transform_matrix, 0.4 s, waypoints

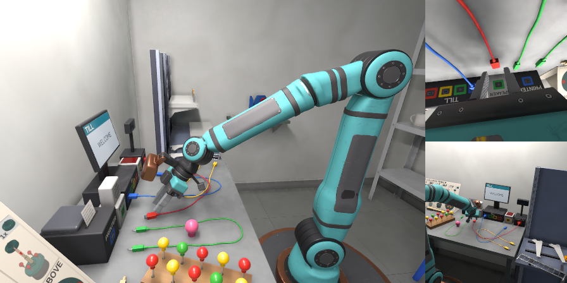R 583 -242 806, 63 -7 -77, 11 99 0, 34. Camera 703 370 1249, -43 -83 -34, -89 45 3
matrix: -0.770 0.110 0.629 0.583 0.084 0.994 -0.072 -0.242 -0.633 -0.002 -0.774 0.806; gripper: 0.034

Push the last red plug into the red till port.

matrix: -0.772 0.110 0.626 0.596 0.089 0.994 -0.065 -0.244 -0.629 0.005 -0.777 0.779
